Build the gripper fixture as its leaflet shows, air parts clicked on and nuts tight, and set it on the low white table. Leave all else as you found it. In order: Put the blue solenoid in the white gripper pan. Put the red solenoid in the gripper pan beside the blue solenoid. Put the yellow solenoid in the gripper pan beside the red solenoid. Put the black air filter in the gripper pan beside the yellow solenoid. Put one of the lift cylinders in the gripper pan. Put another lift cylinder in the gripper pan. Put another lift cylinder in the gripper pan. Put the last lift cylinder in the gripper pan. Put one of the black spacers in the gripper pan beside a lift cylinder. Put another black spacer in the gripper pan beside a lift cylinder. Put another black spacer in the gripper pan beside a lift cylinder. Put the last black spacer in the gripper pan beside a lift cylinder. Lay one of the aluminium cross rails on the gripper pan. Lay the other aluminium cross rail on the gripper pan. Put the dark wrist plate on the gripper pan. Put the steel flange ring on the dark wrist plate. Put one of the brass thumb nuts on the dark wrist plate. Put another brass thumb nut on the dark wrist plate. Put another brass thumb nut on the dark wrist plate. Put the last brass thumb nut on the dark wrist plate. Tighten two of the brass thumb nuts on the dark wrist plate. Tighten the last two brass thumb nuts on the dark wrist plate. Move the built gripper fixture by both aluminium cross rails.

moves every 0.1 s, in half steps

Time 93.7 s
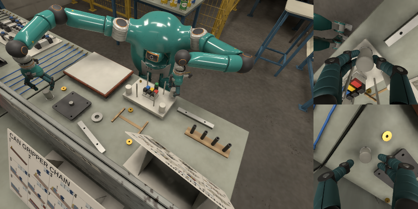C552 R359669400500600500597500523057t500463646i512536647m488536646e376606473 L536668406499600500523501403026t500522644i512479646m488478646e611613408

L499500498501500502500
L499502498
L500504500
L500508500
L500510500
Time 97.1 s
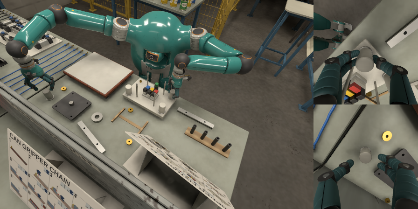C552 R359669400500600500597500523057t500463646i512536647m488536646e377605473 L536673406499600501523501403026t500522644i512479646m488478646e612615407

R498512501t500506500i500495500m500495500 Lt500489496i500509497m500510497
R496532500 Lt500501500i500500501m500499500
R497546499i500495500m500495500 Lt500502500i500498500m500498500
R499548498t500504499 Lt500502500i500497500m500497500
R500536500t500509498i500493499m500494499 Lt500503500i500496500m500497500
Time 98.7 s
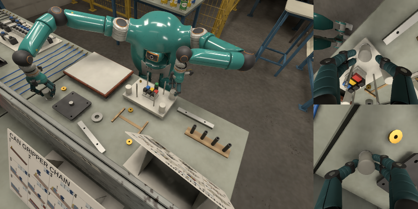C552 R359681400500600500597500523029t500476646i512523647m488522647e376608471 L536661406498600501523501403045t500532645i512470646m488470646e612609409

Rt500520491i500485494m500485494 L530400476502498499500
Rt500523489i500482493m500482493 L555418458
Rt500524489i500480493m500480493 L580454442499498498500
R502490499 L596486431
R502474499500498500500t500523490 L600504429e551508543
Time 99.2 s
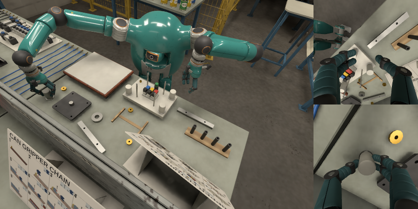C552 R358681400500600500597500523027t500478644i512522646m488522646e376607471 L553644393498600501524501403045t500532645i512470646m488470646e622604418

R510458501500492500500 L602512428499498498500e546508541
R524446503500482500500 L600512429e535506533
R550442504500474500500 L600512429499498498500
R577450507500468500500 L599512427
R599460509500464500500 L601516426499498498500
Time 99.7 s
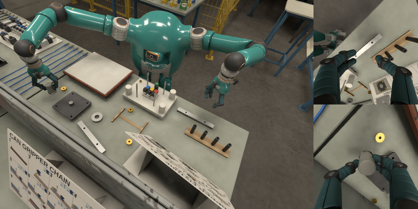C552 R369668401500600500591500541026t500478644i512522646m488522646e376604476 L581647373499600501526502403045t500532645i512470646m488470646e631607426

R613466510500460500500 L601514426
R617472513500458500500 L596514431499498498500
R619472512502458499500 L589514434
R620472511502460499500 L577516441498498497500
R620474511501460497500 L564518451
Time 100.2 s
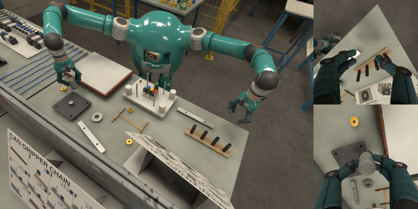C552 R401659404499600499569501572026t500478644i512522646m488522646e377602475 L607651355499600502528502404045t500532645i512470646m488470646e630610424

R619474512501458497500 L548524462
R619474512502458499500e515488448 L529528475
R619472512502460499500 L514526488
R618472510500460500500 L504518495
R618474510500458500500 L500508500
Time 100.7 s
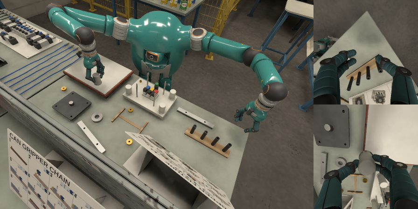C552 R434652407499600499536501593026t500479644i512522646m488522646e382600460 L614657349500600501528501404045t500532645i512470646m488470646e628613421

R618474510502458499500e542478419 L498504501
R618472510501460497500
R618472510499460498500
R613474510500460500500
R608476509502462499500e575474429
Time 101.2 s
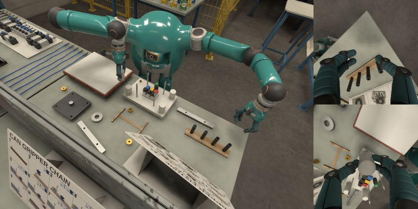C552 R467644411499600499497501600026t500478644i512522646m488522646e397594437 L614658350500600501528501404045t500532645i512470646m488470646e629613421

R596478508502468499500
R582482507500472500500
R565484505499478498500
R548488503499484498500
R531492503
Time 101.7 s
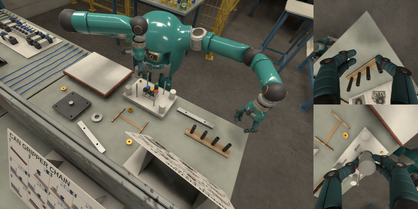C552 R488640413500600500473500596026t500478644i512522646m488522646e414589425 L614658349500600501528501404045t500532645i512470646m488470646e629613421

R519496501
R510498501
R503498501
R500498500500498500500
hold
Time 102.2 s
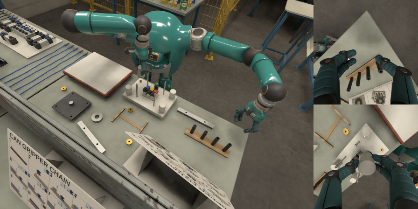C552 R491639413500600500472500596026t500478644i512522646m488522646e417588424 L614657349500600501528501404045t500532645i512470646m488470646e629613421

hold
B498502495
B494508481
B488516464
B483523449
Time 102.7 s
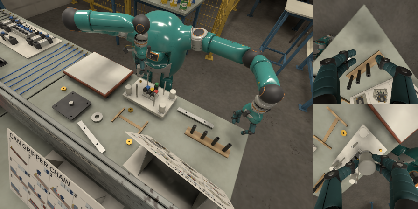C552 R489639416500600500477500597026t500478644i512522646m488522646e416589432 L608658346500600501522501403045t500532645i512470646m488470646e628613417

B480527440
B480529436
B481528438
B483524446
B487518459
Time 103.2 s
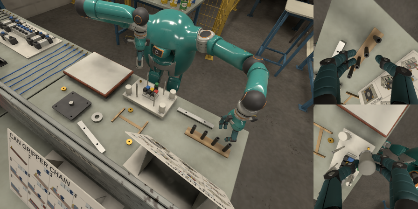C552 R488639433500600499500501600026t500479644i512522646m488522646e419589464 L588658337500600501500501400045t500532645i512470646m488470646e622613402

B492510475
hold
hold
hold
hold
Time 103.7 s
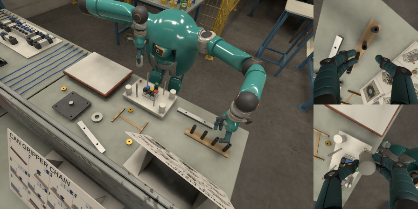C552 R487639436500600500504500600026t500478644i512522646m488522646e420589470 L583658336500600501495501400045t500532645i512470646m488470646e620613399

hold
hold
hold
R500492500 L506518503500498500500t500498500i500502500m500502500
L513534507498496501500t500495500i500505500m500505500
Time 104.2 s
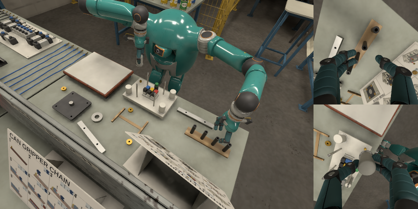C552 R487639436500600500504500600026t500478644i512522646m488522646e420588470 L583659336500600501496501400045t500532645i512470646m488470646e621613400

R502524499 L513528507
R502564499 L506514503t500498500i500501500m500502500
R503584501 L503506501t500490498i500507499m500507499
R503582501502498499500 L500502500t500497500i500502500m500502500
R502570499 Lt500492498i500507499m500507499
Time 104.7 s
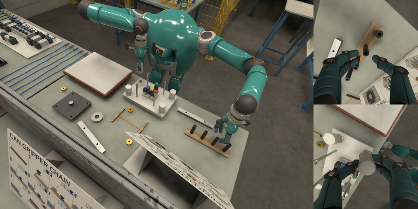C552 R488654436500600500503500600026t500479644i512522646m488522646e419596467 L585663337500600500497500400029t500523645i512477646m488477646e624614401

R500558500 Lt500504501i500498501m500498501
R500546500
R500536500e500510496
R500522500e499506498
R501510502e499506498
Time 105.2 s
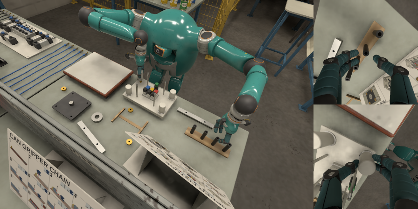C552 R488666436500600500503500600026t500478644i512522646m488522646e419601465 L585663337500600500497500400034t500526645i512475647m488475647e624615401

Re498500501
hold
hold
hold
R503502494502500499500
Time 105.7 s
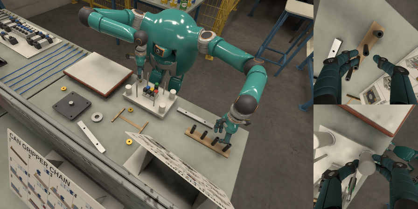C552 R488667436500600500503500600026t500479644i512522646m488522646e419601465 L585663337500600500497500400034t500526645i512475647m488475647e624614401

R508504489
R507504492502500499500
R503504496
hold
hold
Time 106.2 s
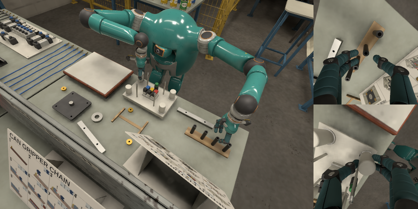C552 R489668434501600502503498600026t500478644i512522646m488522646e420603463 L585663337500600500497500400034t500526645i512475647m488475647e624614401

hold
R500502500
R500506500
R500510500
R500510500
R500510500
